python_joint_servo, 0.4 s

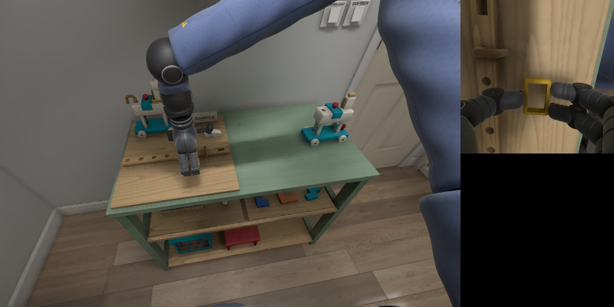R joints 114 7 -112 115 -63 14 8, 585 122 62, 1 0 -100, -99 -16 -1, 30, tips 0 -28 158, 15 25 160, -15 25 160. Torso joints 534. Camera 136 -3 590, 68 -1 -73, -2 -100 0
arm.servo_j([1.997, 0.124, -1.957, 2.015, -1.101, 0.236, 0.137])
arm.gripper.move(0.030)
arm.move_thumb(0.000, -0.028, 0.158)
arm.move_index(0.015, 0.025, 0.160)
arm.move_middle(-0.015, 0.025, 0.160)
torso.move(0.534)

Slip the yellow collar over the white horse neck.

arm.servo_j([2.052, 0.286, -2.001, 2.063, -1.113, 0.269, 0.011])
arm.gripper.move(0.016)
arm.move_thumb(0.000, -0.025, 0.157)
arm.move_index(0.015, 0.023, 0.159)
arm.move_middle(-0.015, 0.023, 0.159)
